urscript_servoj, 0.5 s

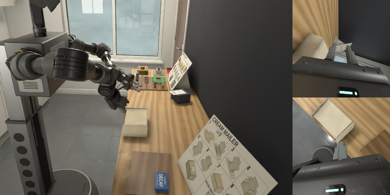R joints 109 42 -124 127 -33 -14 -70, 494 -157 202, 31 46 -83, 83 -56 0, 0. L joints 63 58 -103 119 23 -24 -26, 570 196 190, 79 -57 -24, 19 -14 97, 31. Torso joints 791. Base. Camera 581 -1184 746, 3 91 -41, 100 -1 4
servoj([1.9109, 0.7359, -2.1689, 2.2120, -0.5780, -0.2366, -1.2230]) # right
rq_move(255) # right
servoj([1.1005, 1.0142, -1.7978, 2.0843, 0.4060, -0.4206, -0.4596]) # left
rq_move(184) # left
set_torso([0.791])
set_base([0.000, 0.000, 0.0000])

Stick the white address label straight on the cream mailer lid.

servoj([1.9084, 0.7371, -2.1695, 2.2111, -0.5764, -0.2376, -1.2260]) # right
servoj([1.0816, 1.0375, -1.7799, 1.8739, 0.4803, -0.3676, -0.3496]) # left
set_torso([0.792])
set_base([0.000, 0.000, 0.0002])
